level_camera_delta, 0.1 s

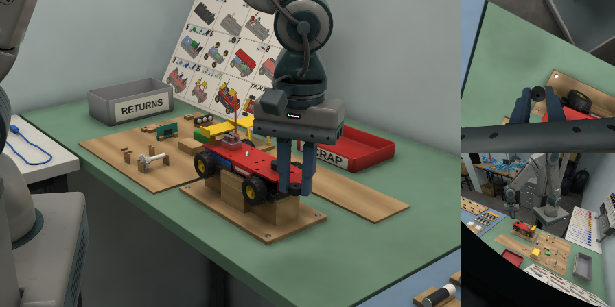R 85 379 789, -1 100 0, -93 -1 37, 20. Base. Camera 476, 0 39 92, 100 1 0

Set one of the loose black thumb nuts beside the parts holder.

R518526484499553499480 B500500500
